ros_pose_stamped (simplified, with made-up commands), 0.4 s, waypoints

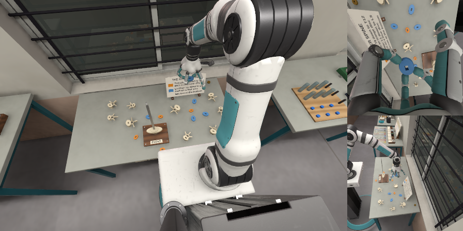R 554 -1 327, 1 -1 -100, -38 93 -1, 36, tips 0 -26 132, 94 -31 143, 16 21 133, -15 21 132, -93 -30 143. Base. Camera 7 176 941, 47 -8 -88, -16 -99 0
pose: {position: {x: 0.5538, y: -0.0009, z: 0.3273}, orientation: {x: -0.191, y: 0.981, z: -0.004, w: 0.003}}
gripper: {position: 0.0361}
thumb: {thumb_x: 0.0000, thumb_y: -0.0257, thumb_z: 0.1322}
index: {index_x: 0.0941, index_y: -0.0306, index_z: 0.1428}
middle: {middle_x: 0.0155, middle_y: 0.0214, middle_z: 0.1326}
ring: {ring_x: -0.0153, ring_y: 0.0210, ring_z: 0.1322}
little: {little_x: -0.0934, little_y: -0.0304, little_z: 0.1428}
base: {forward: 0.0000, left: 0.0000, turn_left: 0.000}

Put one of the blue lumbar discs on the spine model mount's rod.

pose: {position: {x: 0.4812, y: 0.1186, z: 0.3797}, orientation: {x: -0.201, y: 0.980, z: -0.001, w: 0.003}}
gripper: {position: 0.0211}
thumb: {thumb_x: 0.0000, thumb_y: -0.0235, thumb_z: 0.1312}
index: {index_x: 0.0942, index_y: -0.0305, index_z: 0.1428}
middle: {middle_x: 0.0134, middle_y: 0.0192, middle_z: 0.1309}
ring: {ring_x: -0.0131, ring_y: 0.0187, ring_z: 0.1307}
little: {little_x: -0.0936, little_y: -0.0308, little_z: 0.1424}
